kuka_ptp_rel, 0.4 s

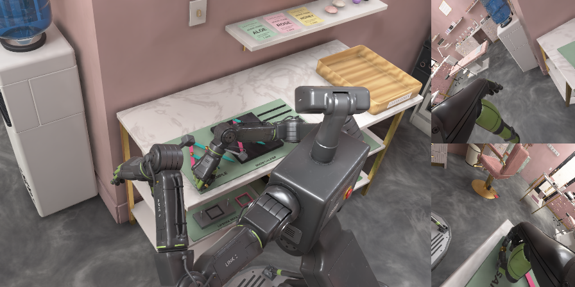R joints 45 25 -59 104 67 -71 -26, 396 11 4, 1 0 -100, 6 100 0, 3, tips 18 33 106, 18 58 108, 6 44 69, -10 40 61, -21 39 55. L joints 6 95 38 121 97 -94 34, 345 374 356, 0 0 -100, -100 0 0, 96, tips 15 12 123, 21 -106 124, 4 -106 125, -13 -107 122, -28 -104 102. Torso joints 363. Base. Camera -252 913 1289, 41 -60 -69, -78 -62 7

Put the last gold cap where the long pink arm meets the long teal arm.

R: PTP_REL {A1 1.52, A2 -0.07, A3 0.71, A4 1.21, A5 0.95, A6 -1.73, A7 1.51}
R: GRIP(0.0)
R: SET_middle({middle_x 0.0, middle_y 0.1, middle_z -1.8})
R: SET_ring({ring_x 0.1, ring_y 0.9, ring_z -0.7})
L: PTP_REL {A1 0.03, A2 -0.06, A3 0.01, A4 0.00, A5 -0.02, A6 -0.05, A7 -0.03}
